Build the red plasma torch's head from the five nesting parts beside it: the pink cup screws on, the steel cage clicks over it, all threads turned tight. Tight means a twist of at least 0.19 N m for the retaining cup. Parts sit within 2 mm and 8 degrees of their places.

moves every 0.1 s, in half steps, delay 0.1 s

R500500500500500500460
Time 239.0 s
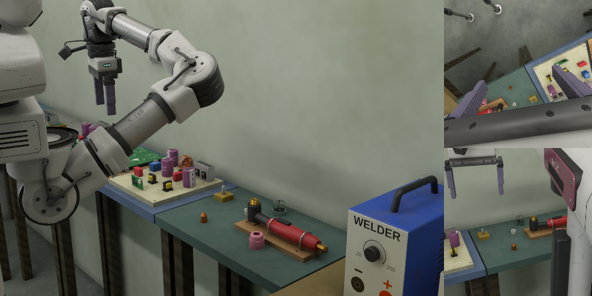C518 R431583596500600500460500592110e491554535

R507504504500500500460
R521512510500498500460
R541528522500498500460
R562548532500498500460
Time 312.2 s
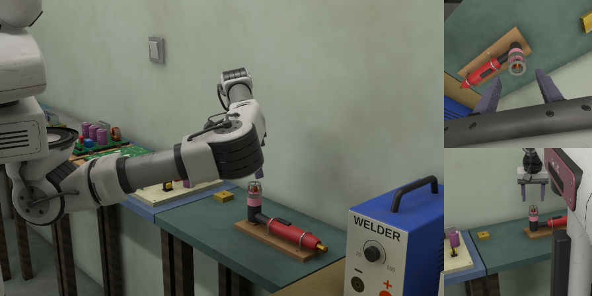C518 R523621585519598506471499596058e507577492

R500464500
hold
hold
hold
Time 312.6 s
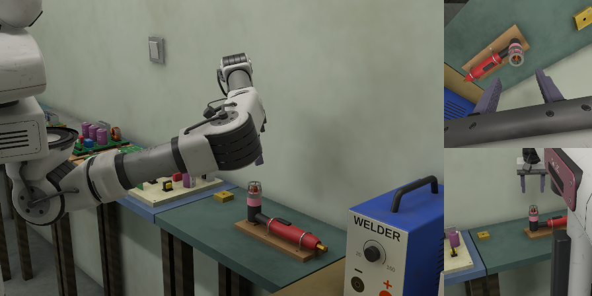C518 R523615585519598506471499596058e506573493

hold
hold
hold
hold
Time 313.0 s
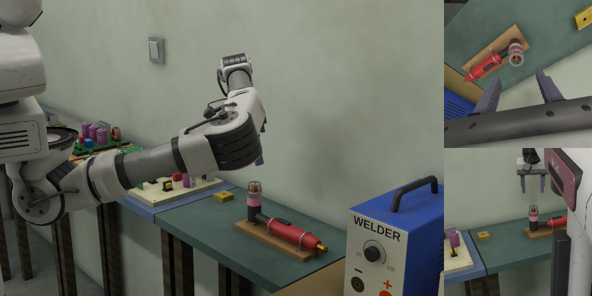C518 R523615585519598506471499596058e506573493

hold
hold
hold
hold
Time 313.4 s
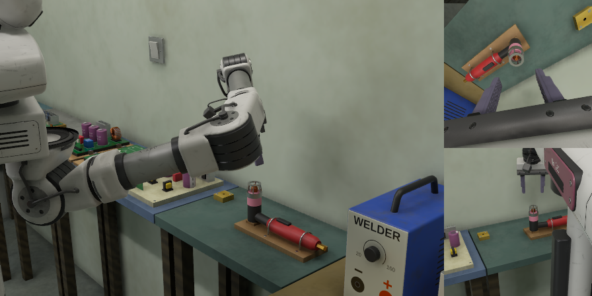C518 R523615585519598506471499596058e506573493

done
